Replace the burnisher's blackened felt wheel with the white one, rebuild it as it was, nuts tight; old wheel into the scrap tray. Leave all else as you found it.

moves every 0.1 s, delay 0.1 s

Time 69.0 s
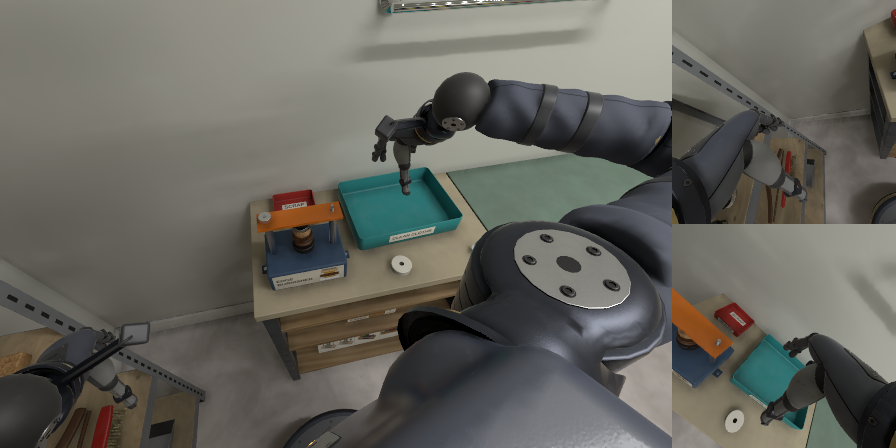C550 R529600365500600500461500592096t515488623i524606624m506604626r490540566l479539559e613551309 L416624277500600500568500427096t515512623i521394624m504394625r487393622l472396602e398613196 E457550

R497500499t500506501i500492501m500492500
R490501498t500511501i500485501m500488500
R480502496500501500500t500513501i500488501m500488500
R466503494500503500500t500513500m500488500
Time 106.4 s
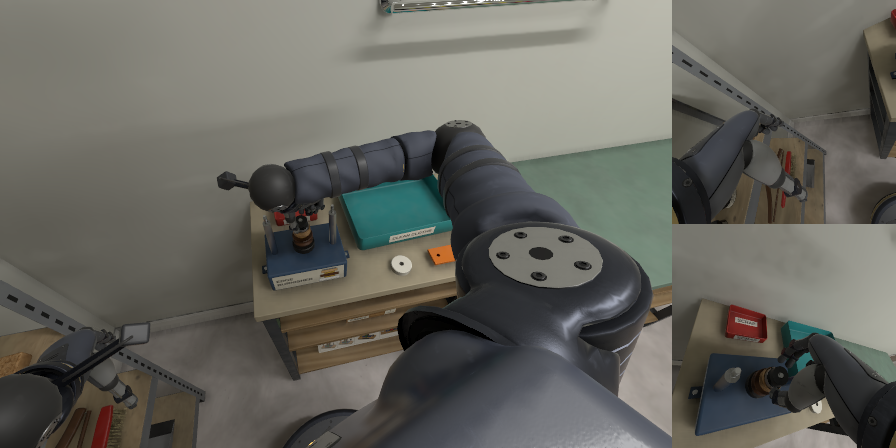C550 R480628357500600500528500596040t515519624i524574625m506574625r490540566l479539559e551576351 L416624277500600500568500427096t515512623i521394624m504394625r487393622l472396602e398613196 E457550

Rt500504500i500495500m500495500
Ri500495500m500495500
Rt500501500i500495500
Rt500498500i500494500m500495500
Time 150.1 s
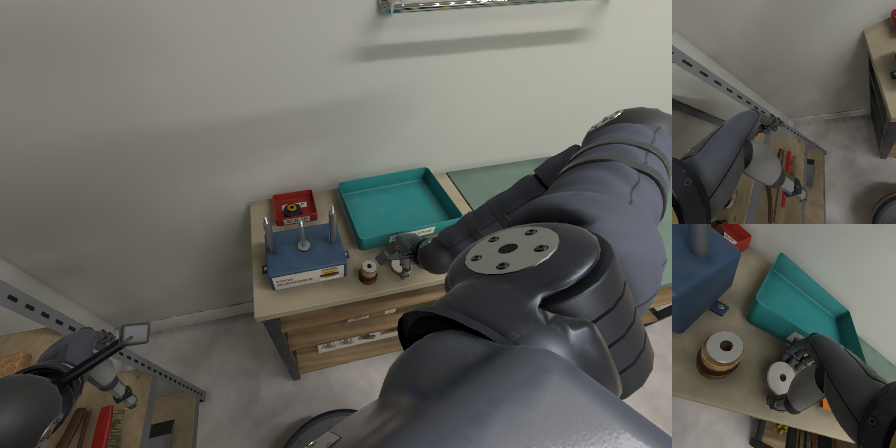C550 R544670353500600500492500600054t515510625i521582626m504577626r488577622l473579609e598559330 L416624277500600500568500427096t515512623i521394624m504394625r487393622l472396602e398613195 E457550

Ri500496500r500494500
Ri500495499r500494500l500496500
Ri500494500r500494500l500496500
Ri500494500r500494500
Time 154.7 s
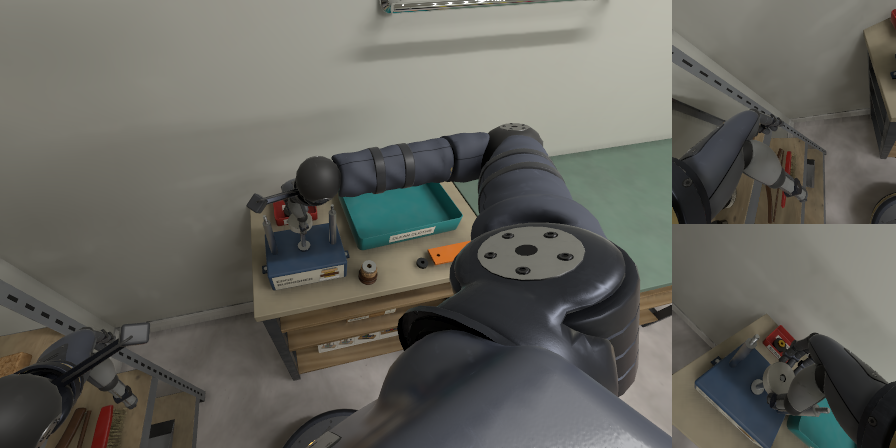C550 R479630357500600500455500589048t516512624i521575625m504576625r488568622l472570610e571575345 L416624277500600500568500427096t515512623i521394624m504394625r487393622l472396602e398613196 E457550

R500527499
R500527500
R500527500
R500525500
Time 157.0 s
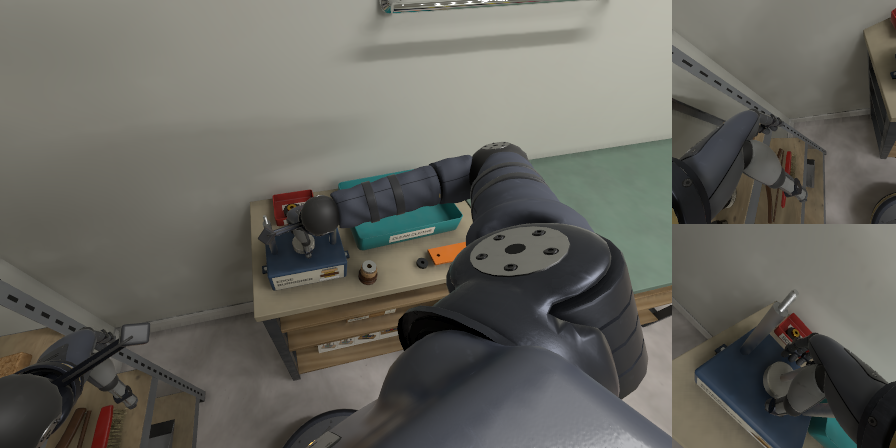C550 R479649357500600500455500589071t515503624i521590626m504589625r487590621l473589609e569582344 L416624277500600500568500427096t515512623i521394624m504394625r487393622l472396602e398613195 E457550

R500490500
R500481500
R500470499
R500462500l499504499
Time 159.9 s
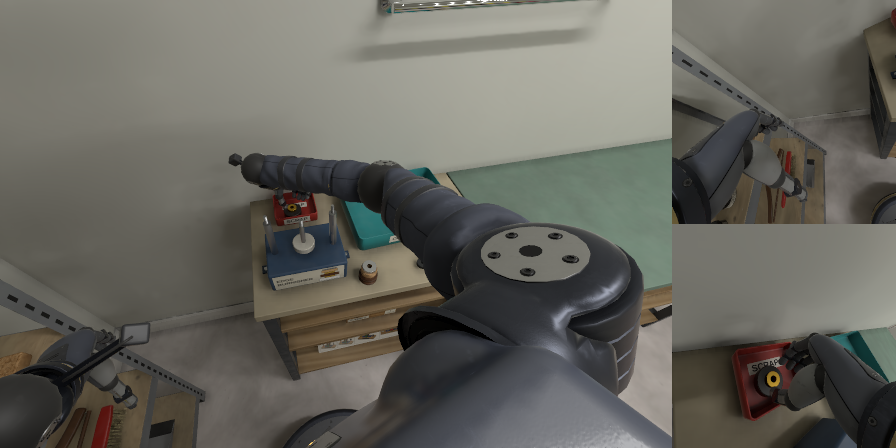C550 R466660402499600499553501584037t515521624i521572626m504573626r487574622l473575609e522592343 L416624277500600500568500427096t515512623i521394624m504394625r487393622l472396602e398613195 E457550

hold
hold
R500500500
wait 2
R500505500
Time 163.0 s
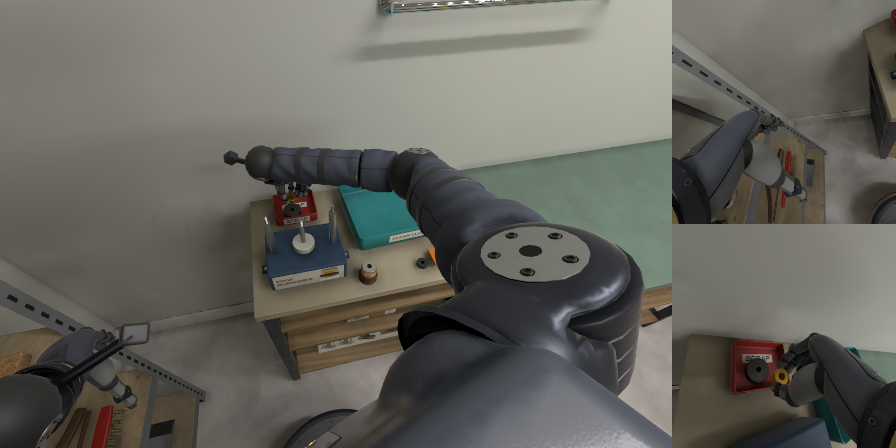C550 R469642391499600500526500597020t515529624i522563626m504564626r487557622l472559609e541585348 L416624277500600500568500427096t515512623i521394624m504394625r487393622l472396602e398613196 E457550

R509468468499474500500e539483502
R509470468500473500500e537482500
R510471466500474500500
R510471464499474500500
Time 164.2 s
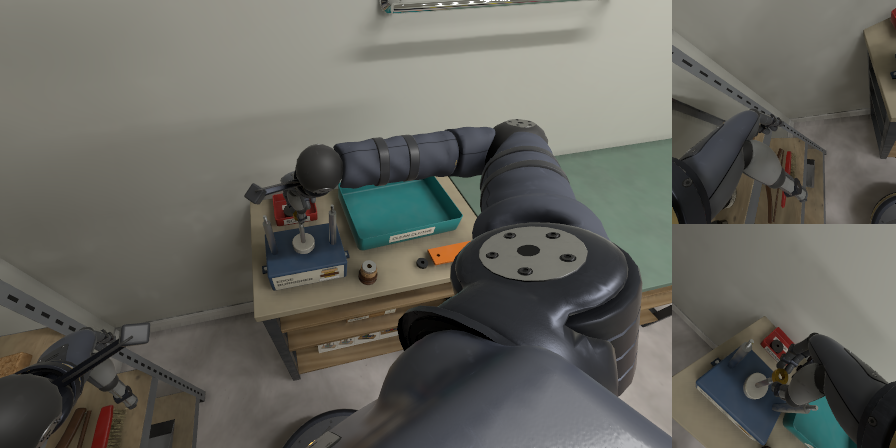C551 R480623356500600499455501589020t515529624i522563626m504564626r487557622l472559609e572573345 L416624277500600500568500427096t515512623i521394624m504394625r487393622l472396602e398613195 E457550

hold
hold
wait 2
R499500501
R499502500
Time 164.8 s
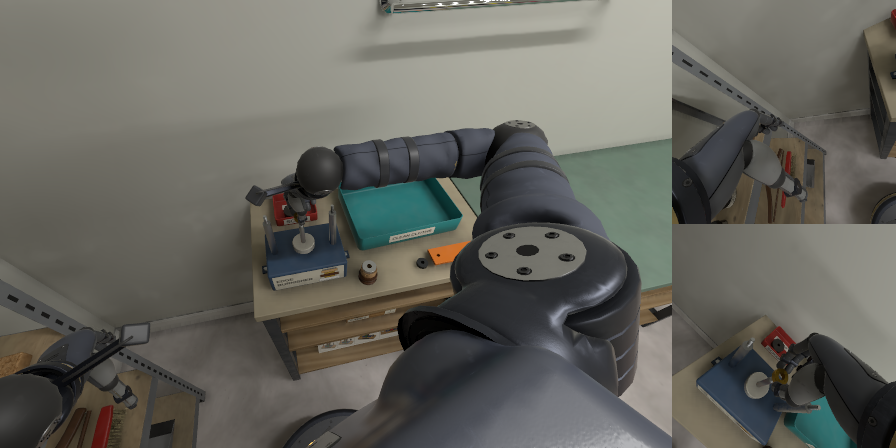C550 R479624356500600499455501589020t515529624i522563626m504564626r487557622l472559609e572573345 L416624277500600500568500427096t515512623i521394624m504394625r487393622l472396602e398613195 E457550

R499504500
R500507500t502514496m500494498
R500512500
R500518499
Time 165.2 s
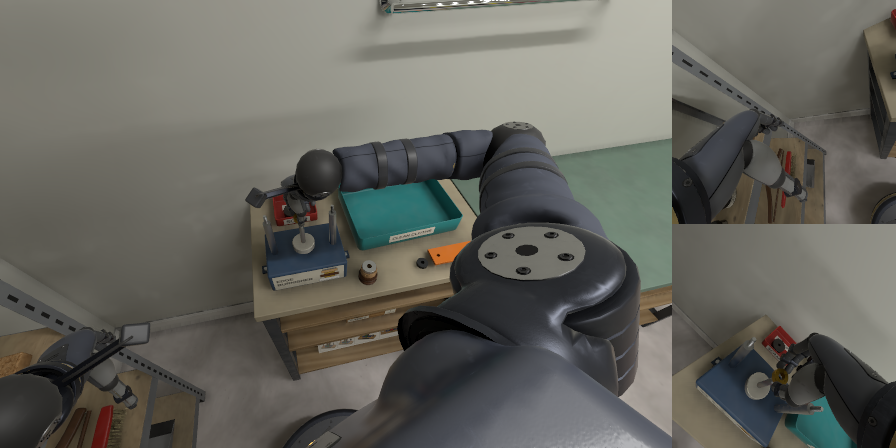C550 R479626357500600499455501589020t516529624i522563626m504564626r487557622l472559609e571574345 L416624277500600500568500427096t515512623i521394624m504394625r487393622l472396602e398613195 E457550

R500524499e498504500
R500528500e498507499
R500528501e497510498
R500528500
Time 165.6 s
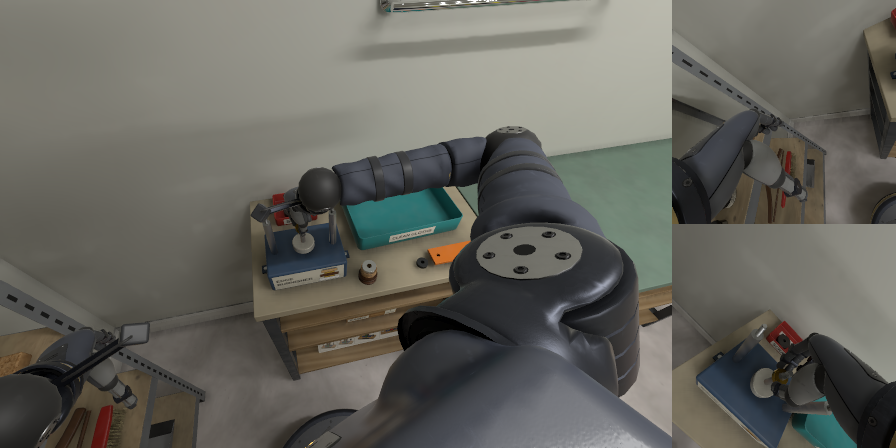C550 R479635356500600499455501589020t516528624i521563625m504564625r487557622l472559609e571576345 L416624277500600500568500427096t515512623i521394624m504394625r487393622l472396602e398613196 E457550

R500522500
R499515500
R500507500
R500502500
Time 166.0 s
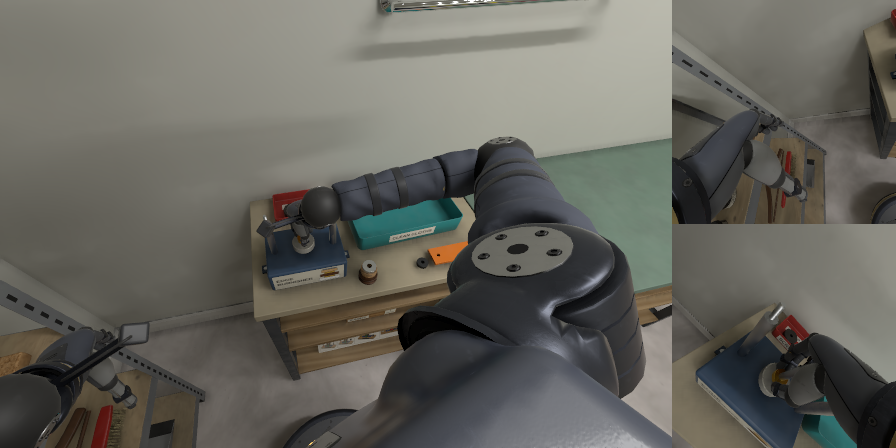C550 R479645356500600499455501589020t516528624i521563625m504563625r487557622l472559609e570580344 L416624277500600500568500427096t515512623i521394624m504394625r487393622l472396602e398613196 E457550

hold
hold
Rt500511497i499494499m500497499
Rt500504499i500498499m500499499
Rt500499500i500501500m500501500r500501500l500501500
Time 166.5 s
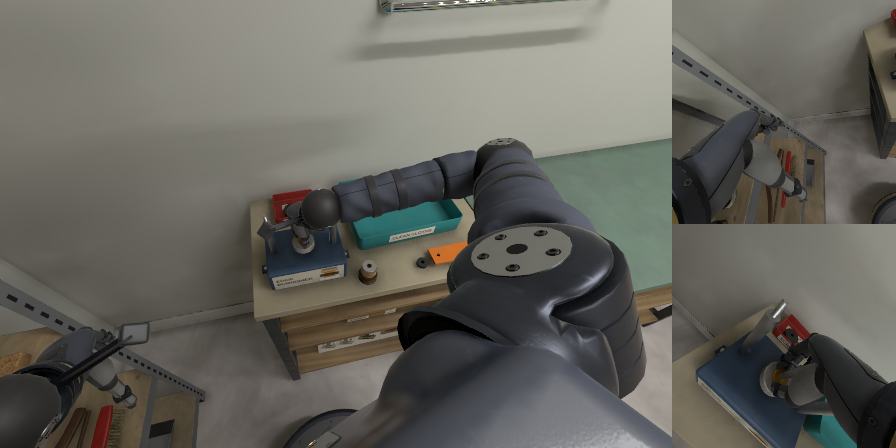C550 R479645356500600499455501589020t516528624i521563626m504564625r487557622l472559609e570580344 L416624277500600500568500427096t515512623i521394624m504394625r487393622l472396602e398613196 E457550

R500500500t500498500i500502500m500502500r500503500l500503500
Rt500497500i500503500m500503500r500504500l500504500
Rt500496500i500504500m500504500r500505500l500505500
Rt500493500i500509500m500508500r500512500l501512500
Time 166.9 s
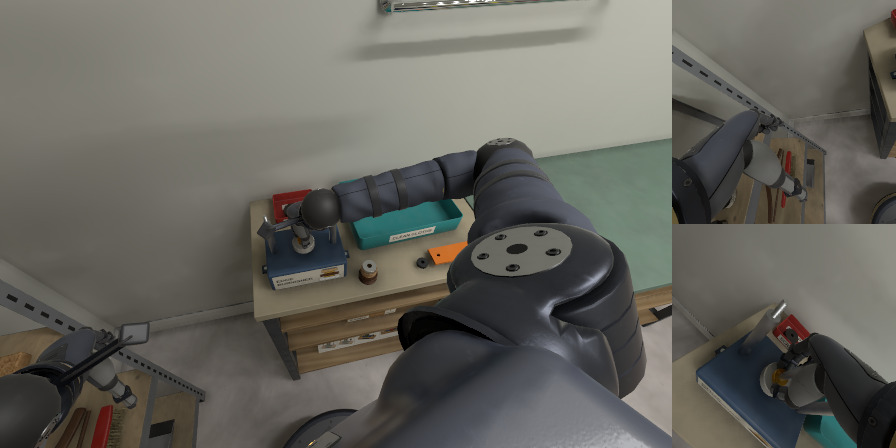C550 R479645356500600499455501589027t516524625i521566625m504567625r487561622l472563609e570580344 L416624277500600500568500427096t515512623i521394624m504394625r487393622l472396602e398613196 E457550

Rt500496500i500507500r500512500l500511500
Rr500510500l500510500
Rt499500500
hold
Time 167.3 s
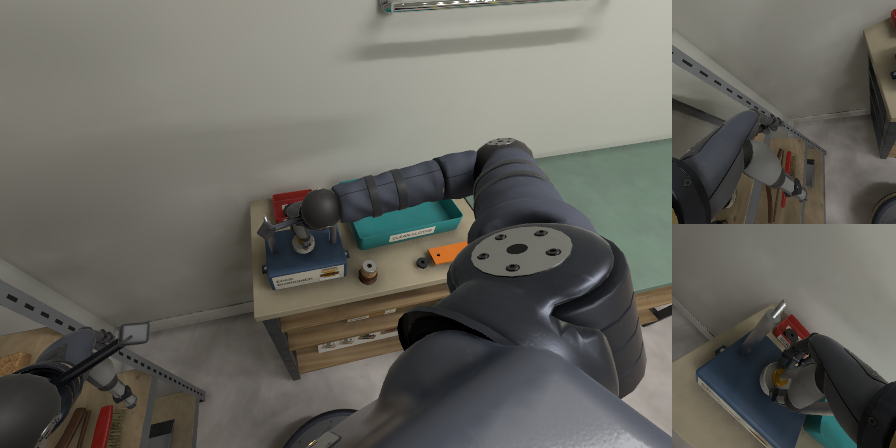C550 R479645356500600499455501589038t515520625i521573625m504573625r487574622l472575610e570580344 L416624277500600500568500427096t515512623i521394624m504394625r487393622l472396602e398613196 E457550

hold
hold
R500491500t500493500i500508500m500507500r500507500l500508500
R500480500t500487500i500514500m500513500r500513500l501511500
R500466500l501510500
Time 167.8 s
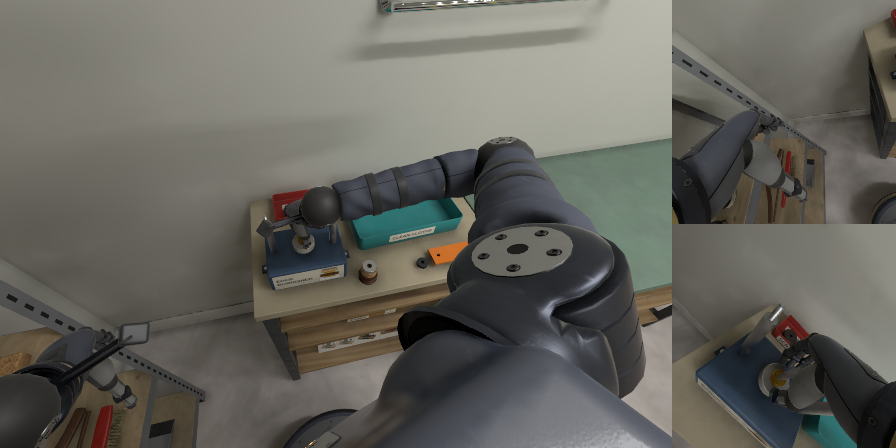C551 R479642356500600499455501589044t515517625i522577626m504577626r487577622l472580610e570579344 L416624277500600500568500427096t515512623i521394624m504394625r487393622l472396602e398613196 E457550

R500455500
R501452501l500503500
R504455504
R514462513500501499500
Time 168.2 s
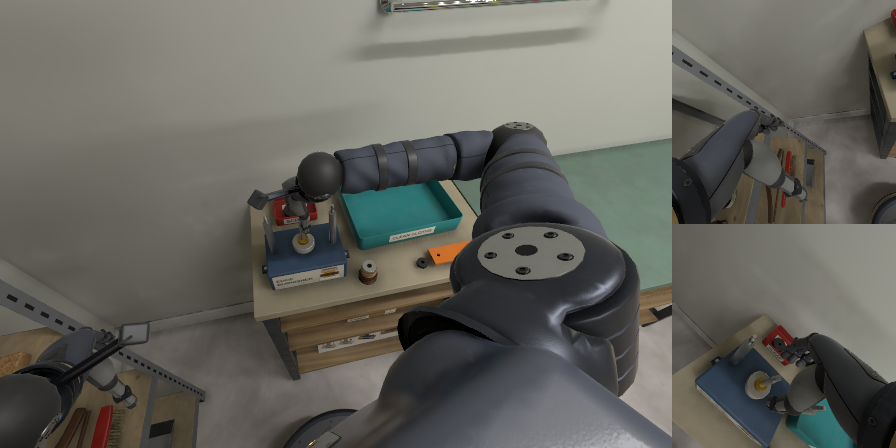C550 R480621357500600499455500589064t515507625i522587625m504586625r487587622l473589609e572572345 L416624277500600500568500427096t515512623i521394624m504394625r487393622l472396602e398613196 E457550

R526471521500502499500
R537482524500503500500
R545494521500504501500
R548507510500505500500
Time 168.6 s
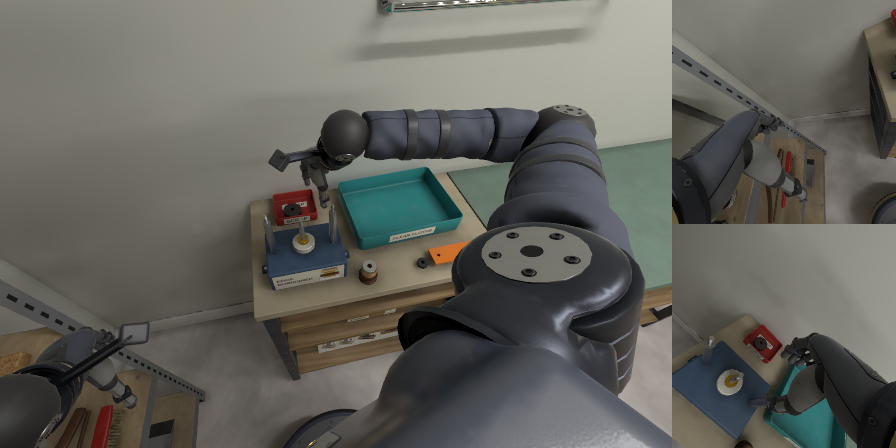C551 R495613367500600499459500591064t515507625i522587625m504586625r487587622l473589609e587562339 L416624277500600500568500427096t515512623i521394624m504394625r487393622l472396602e398613196 E457550

R546518498500505500500
R540527486500505500500
R533532477500505500500
R526536472500505500500
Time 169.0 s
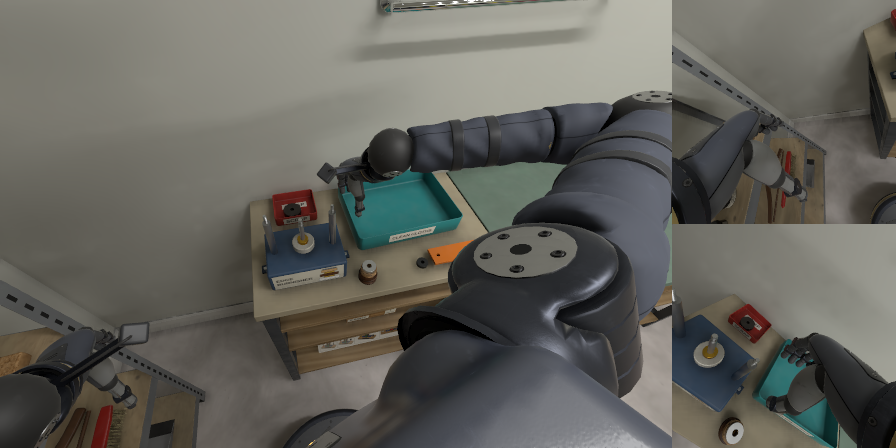C550 R513624362500600500466500594064t515507625i522587625m504586625r487587622l473589609e599553328 L416624277500600500568500427096t515512623i521394624m504394625r487393622l472396602e398613196 E457550

R520539470500505500500
R515541470500505500500
R510543473500504500500
R506541480
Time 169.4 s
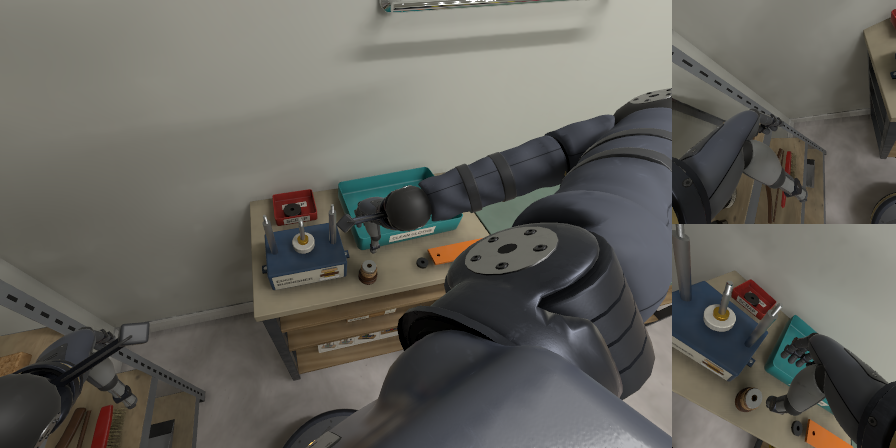C550 R520642349499600500473500596064t515507625i522587625m504586625r487587622l473589609e598555329 L416624277500600500568500427096t515512623i521394624m504394625r487393622l472396602e398613196 E457550

R504537486500502499500
R502527492
R500517497500500500500
R500508499
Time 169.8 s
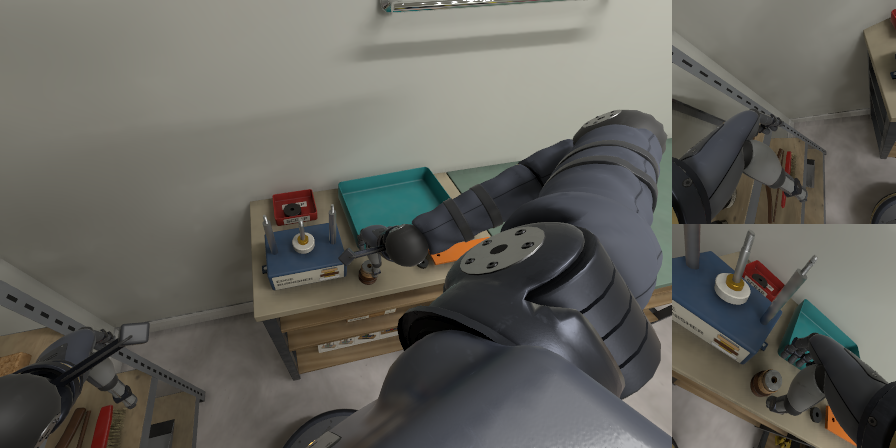C551 R521654345500600500474500597064t515507625i522587625m504586625r487587622l473589609e595562332 L416624277500600500568500427096t515512623i521394624m504394625r487393622l472396602e398613196 E457550

hold
hold
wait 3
R500506501
R500513501
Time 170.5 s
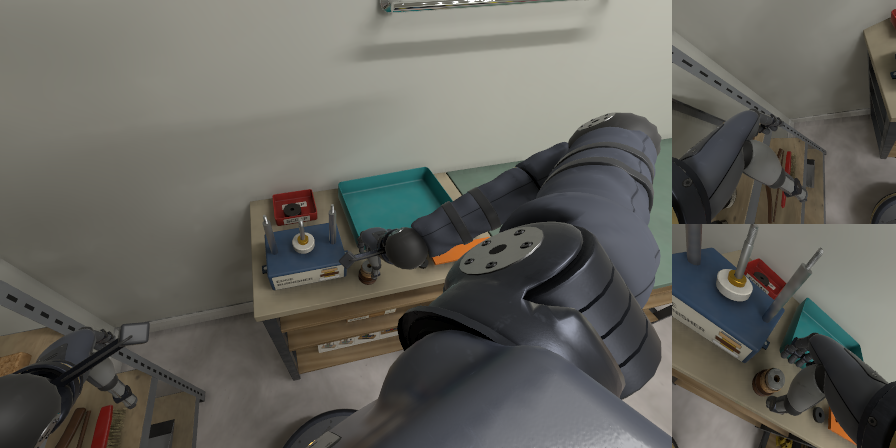C550 R521655345500600500474500597064t515507625i522587625m504586625r487587622l473589609e595562332 L416624277500600500568500427096t515512623i521394624m504394625r487393622l472396602e398613196 E457550

R500519500
R500523500e491512506
R500524499
R499521500
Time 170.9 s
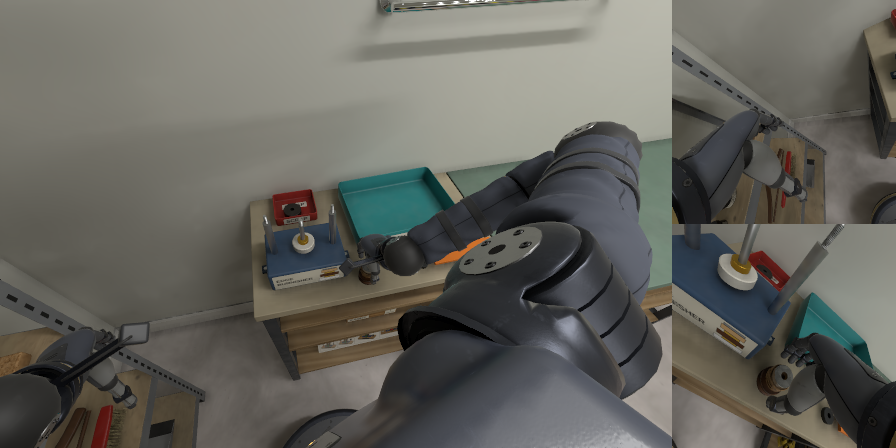C550 R521664345500600499474500597064t515507625i522587625m504586625r487587622l473589609e591568334 L416624277500600500568500427096t515512623i521394624m504394625r487393622l472396602e398613196 E457550

R500515499
R500508500
R501504500
hold
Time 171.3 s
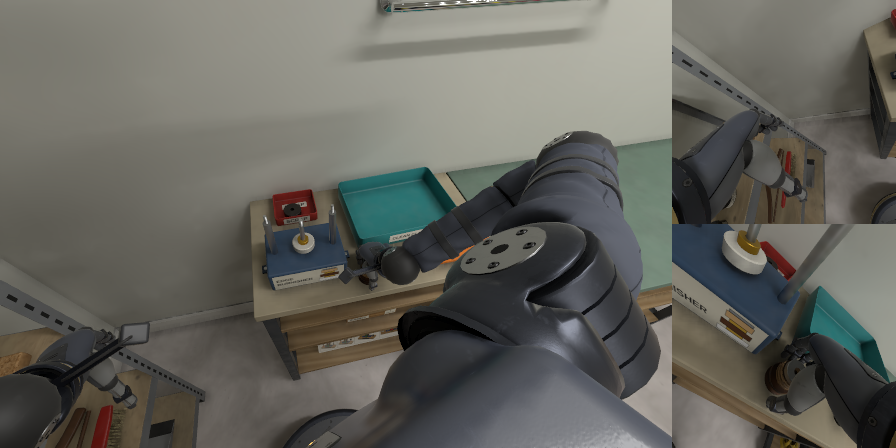C550 R521670345500600500474500597064t515507625i522587625m504586625r487587622l473589609e590571335 L416624277500600500568500427096t515512623i521394624m504394625r487393622l472396602e398613196 E457550

hold
hold
Rt500505500i499495500m500495500r500495500l500497500
hold
Rm500495500r500495500l500497500
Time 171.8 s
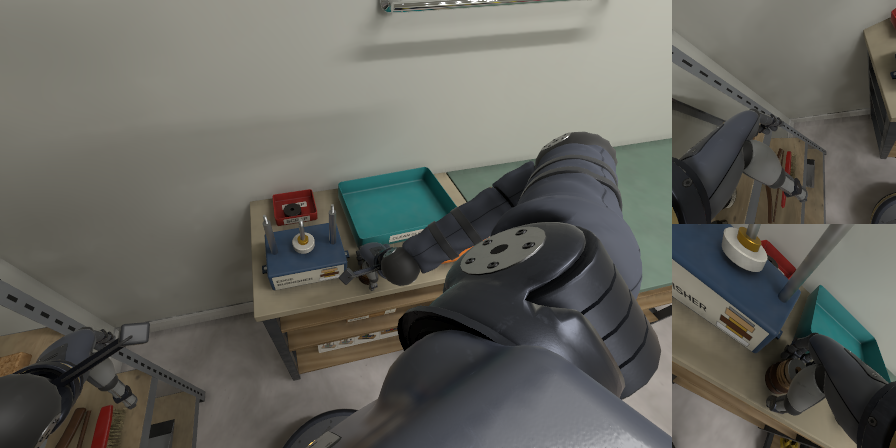C550 R521670345500600500474500597057t515510625i521583625m504583625r487583622l473586610e590571335 L416624277500600500568500427096t515512623i521394624m504394625r487393622l472396602e398613196 E457550

Rt500504500i500495500m500495500r500495500l500496500
Rt500504500i500495500m500495500r500495500
Ri500495500m500495500r500495500l500496500
Rt500504500i500495500m500495500r500495500l500497500
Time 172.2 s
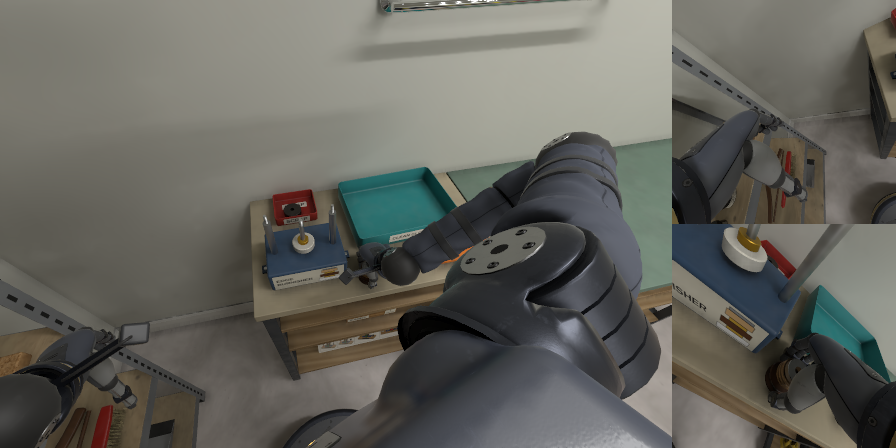C550 R521670345500600500474500597048t515515625i521578626m504577625r487577622l473582610e590571335 L416624277500600500568500427096t515512623i521394624m504394625r487393622l472396602e398613196 E457550

Rt500504500i500495500m500495500r500495500l500497500
Rt500499500i500495500m500499500r500495500l500497500
Rt500504499i500498499m500499499r500496500l500492500
Rt501511498i500496499m501497499
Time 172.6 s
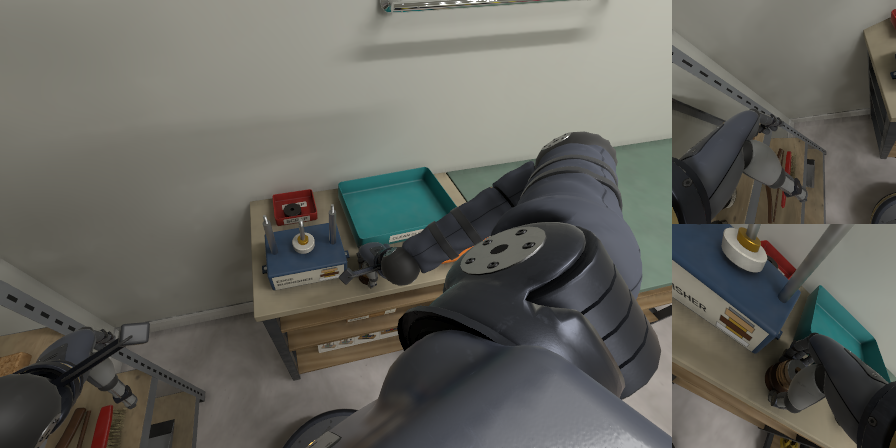C550 R521670345500600500474500597046t515514625i521575626m504575626r487572622l473578610e590571335 L416624277500600500568500427096t515512623i521394624m504394625r487393622l472396602e398613196 E457550

Rt501519497i500493499m501496499
R500495500i500492499m500495499
R499487500t501518497i500490498m500493498r500498500l500499500
R499477501m500492498l500498500
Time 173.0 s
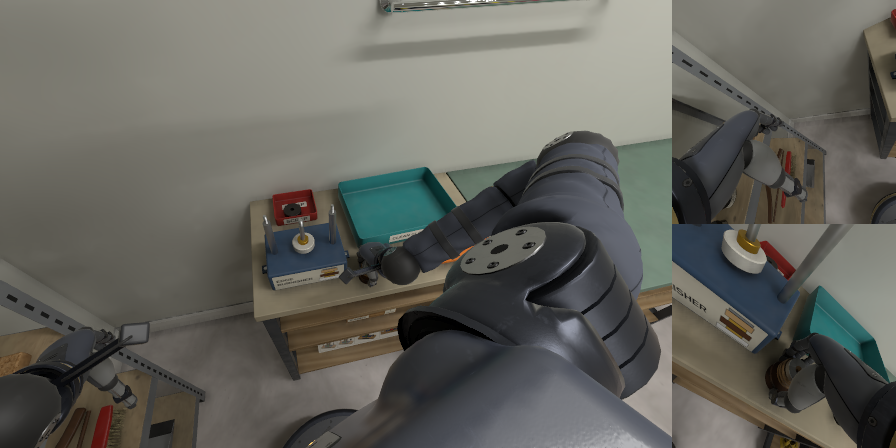C551 R521668345500600499474500597043t515518624i521575625m504576626r487571622l473572610e590571335 L416624277500600500568500427096t515512623i521394624m504394625r487393622l472396602e398613196 E457550

R500465502
R499456505500498500500
R497451509500497500500
R496449513500497500500
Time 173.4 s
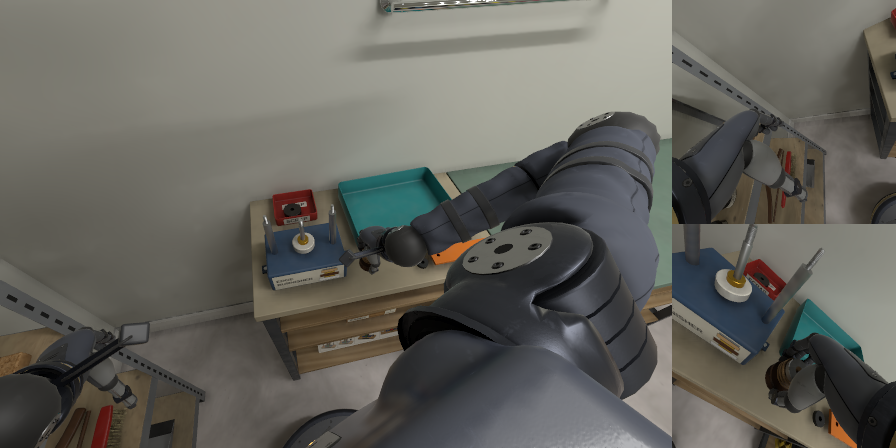C550 R521652347500600500473500596042t516518624i521574625m504575625r487569622l473570610e595562332 L416624277500600500568500427096t515512623i521394624m504394625r487393622l472396602e398613196 E457550

R495449517500496500500
R492451521500496500500
R488454524500496500500
R484457526500496500500
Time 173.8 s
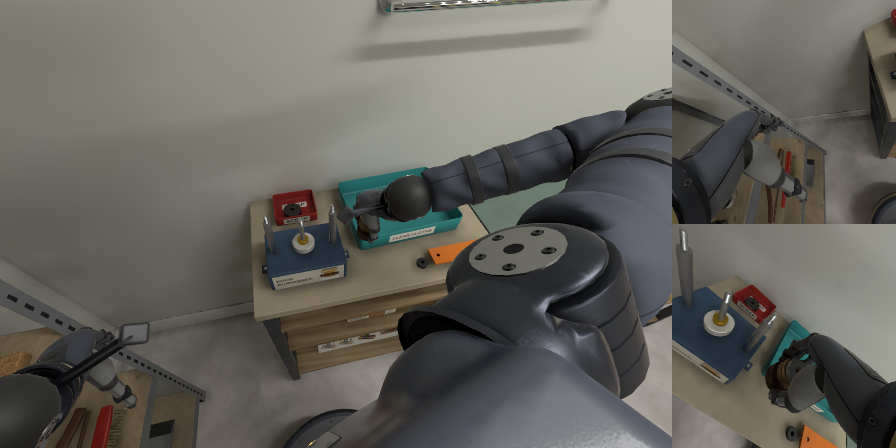C550 R517628357500600500467500594042t516518624i521574625m504575625r487569622l473570610e601551326 L416624277500600500568500427096t515512623i521394624m504394625r487393622l472396602e398613196 E457550

R479460528500496500500
R472466525500495500500
R465473519500495500500
R459483509500496500500
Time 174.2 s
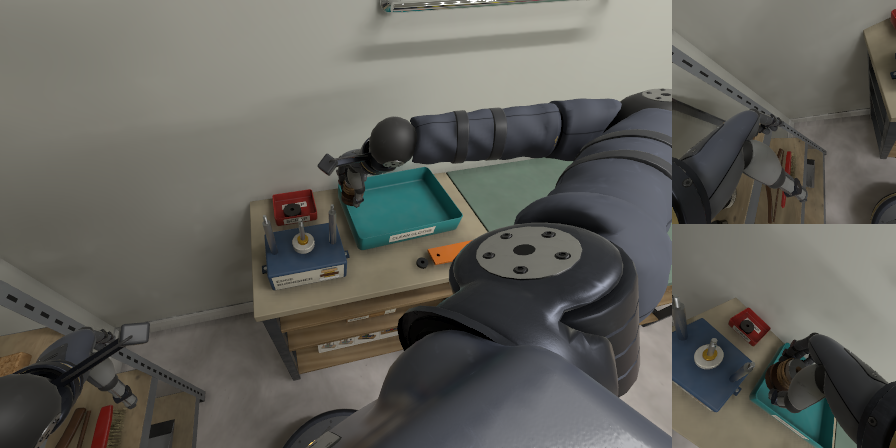C550 R507614366500600500461500592042t516518624i521574625m504575625r487569622l473570610e598553329 L416624277500600500568500427096t515512623i521394624m504394625r487393622l472396602e398613196 E457550

R455493498500497500500
R455503487500497500500e461522526
R459511478501497500500
R467516477
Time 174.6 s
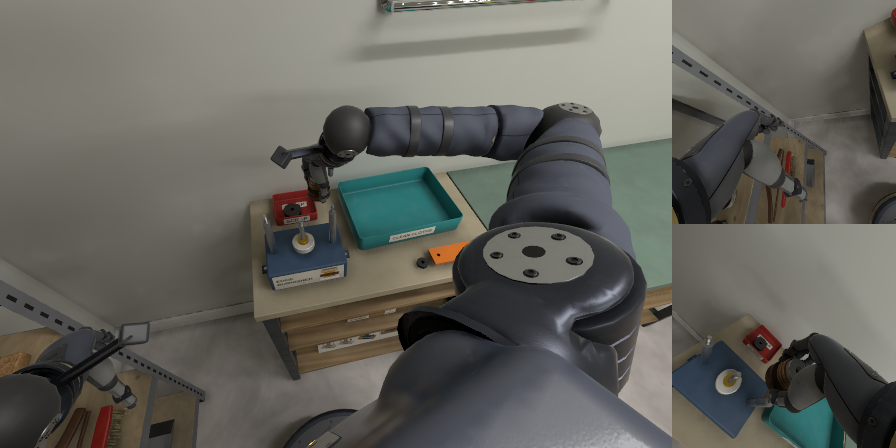C551 R486613362500600500456500590042t516518624i521574625m504575625r487569622l473570610e579566343 L416624277500600500568500427096t515512623i521394624m504394625r487393622l472396602e398613196 E457550

R477521480500499501500
R487519486
R495514493
R499509498
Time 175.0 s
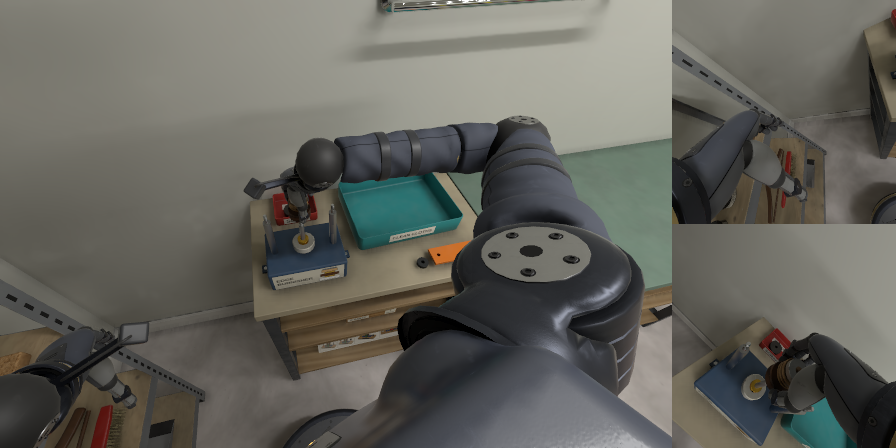C551 R479621356500600500455500589042t516518624i521574625m504575625r487569622l473570610e571572346 L416624277500600500568500427096t515512623i521394624m504394625r487393622l472396602e398613196 E457550

R500504500
hold
hold
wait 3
R500501499
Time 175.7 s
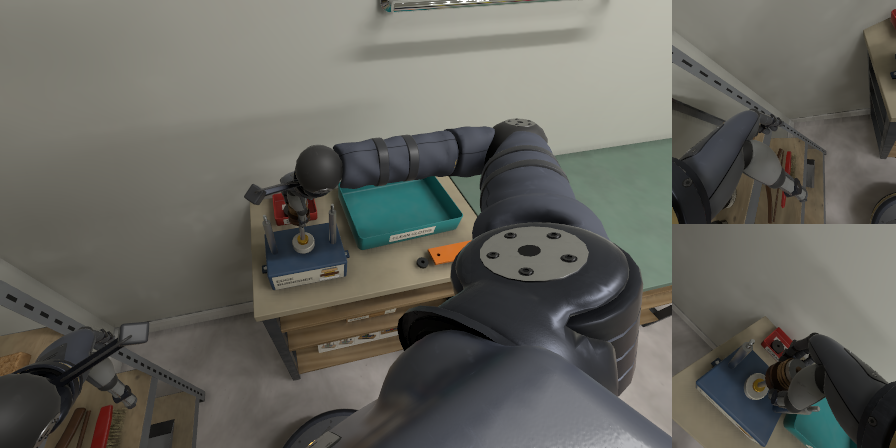C550 R479622356499600500455500589042t516518624i521574625m504575625r487569622l473570610e571572346 L416624277500600500568500427096t515512623i521394624m504394625r487393622l472396602e398613196 E457550

R500503499
R500506499
R500512500
R500518500
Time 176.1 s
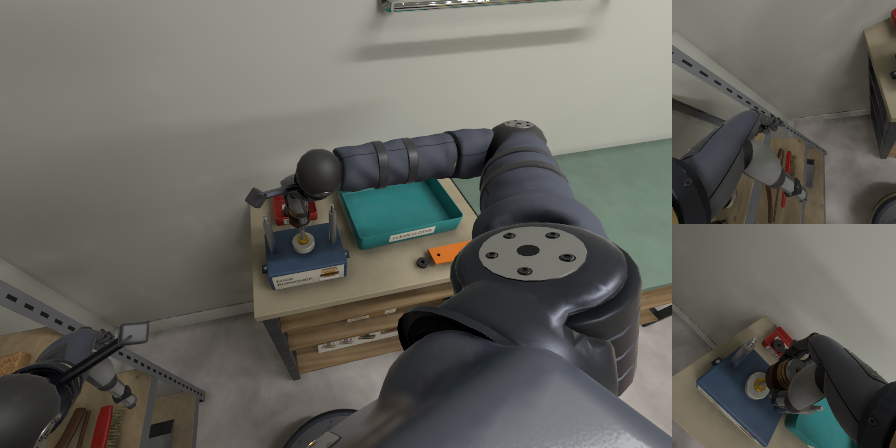C550 R479626356500600500455500589042t516518624i521574625m504575625r487569622l473570610e571574345 L416624277500600500568500427096t515512623i521394624m504394625r487393622l472396602e398613196 E457550

R500523500
R500526499
R500526499
R500523500
